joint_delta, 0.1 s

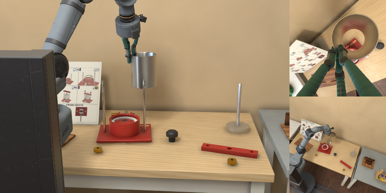R joints 1 32 27 82 -1 63 118, 658 -220 317, 39 1 -92, 7 -100 2, 9. Torso joints 812. Base. Camera -1084 -455 723, 95 10 -31, 10 -100 -1

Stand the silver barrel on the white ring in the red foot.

R496478442501473583466491 B500500500
